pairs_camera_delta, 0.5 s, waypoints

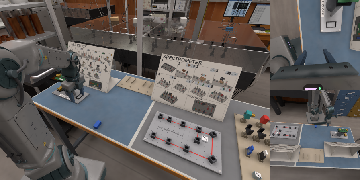R -316 34 721, -10 75 65, 40 -57 72, 60. Base. Camera 595, -1 -78 -62

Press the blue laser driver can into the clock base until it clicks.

position x=+114 y=+122 z=-39 rotation rx=+4.6 ry=-8.0 rz=+7.4 | base forward=+0 left=+0 turn_left=+0.0
